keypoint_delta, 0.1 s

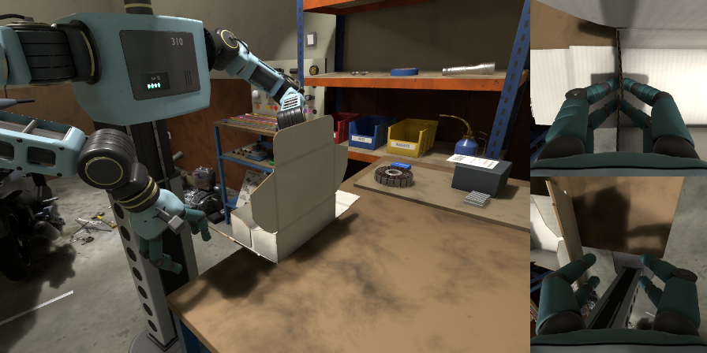R -169 322 444, 27 92 29, -63 39 -67, 58, tips 18 -37 131, 19 37 131, -19 37 131, -19 -37 131. L 111 369 699, 22 95 -21, -69 0 -72, 0, tips 17 10 130, 19 -4 128, -19 -7 129, -19 7 129. Base. Camera 1257, -2 39 92, 100 6 0

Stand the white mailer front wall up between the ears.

R512497512525463527530494532t500500500i500501500m500500500r500500500 L500502500500500500500500500t499492496i500512493m500518490r500482490 B500500500
